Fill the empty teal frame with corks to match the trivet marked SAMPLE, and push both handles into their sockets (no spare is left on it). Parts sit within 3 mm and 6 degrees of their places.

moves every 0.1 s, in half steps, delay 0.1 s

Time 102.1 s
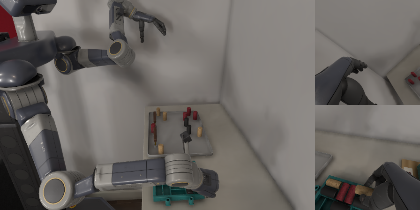C527 R530641382484581557598517504008t515530625i515562626m507544564r490543557l478541552e436613350 L492549531530595510405530508096t515512623i521394624m504394625r487393622l472396602e459556475

hold
hold
R499506503498502501500
R500514504497502502500t501506498i501494498
R499514505t500502500i500498500
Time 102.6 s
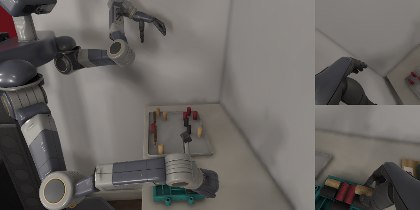C527 R530642382484581556598518503008t515530625i515562626m507544564r490543557l478541552e436613350 L492549531530595510405530508096t515512623i521394624m504394625r487393622l472396602e459556475

R498510504t500499500i500501500
R498506501t500498500i500502500
Rt500497500i500503500
Rt500497500i500503500
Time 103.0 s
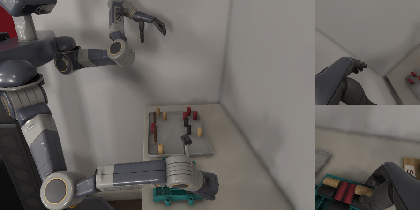C527 R530645382483581556598518502011t514528625i515564626m507544564r490543557l478541552e436614351 L492549531530595510405530508096t515512623i521394624m504394625r487393622l472396602e459556475

Rt500499500m500500502r500499502l500500502
Rr500498504l500500503
Rt501501500m500499507r500497504l500500503
R497496502r500498504l501498504
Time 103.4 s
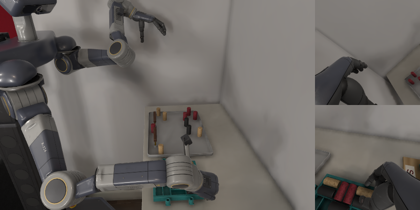C527 R530645382484581556598518502014t514526625i515566626m507544567r490540561l478541555e436614351 L492549531530595510405530508096t515512623i521394624m504394625r487393622l472396602e459556475

R497486502m499500504r500499503
R499472505m499500502l501499503
R503458524501500497500m500500502r500500502
R507452552502500496500t500498500i500502500m500500502
